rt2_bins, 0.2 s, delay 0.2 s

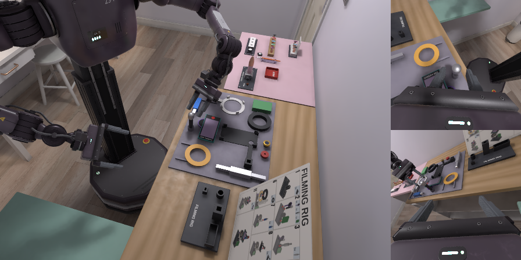R 380 -164 136, 50 71 -50, 60 -70 -39, 110. L 399 168 113, 0 -70 -72, -100 1 -1, 49. Base. Camera 911 -360 833, -45 48 -75, 70 71 3

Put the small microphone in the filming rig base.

0 128 128 128 128 128 128 0 128 125 124 128 128 128 142 128 128 128
